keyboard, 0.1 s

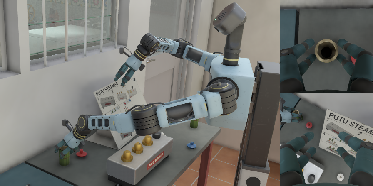R -59 480 1528, -57 82 1, 1 0 100, 46, tips 19 -31 131, 19 31 131, -19 31 131, -19 -31 131. L -279 761 1322, -51 80 32, 53 0 85, 44, tips 18 29 131, 19 -31 131, -19 -31 131, -19 31 131. Base. Camera 826, 2 33 94, 100 -7 0

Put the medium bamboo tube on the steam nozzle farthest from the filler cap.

R> x1 L> f1 x9 thumb 0 -1 0 index 0 1 0 middle 0 1 0 ring 0 -1 0
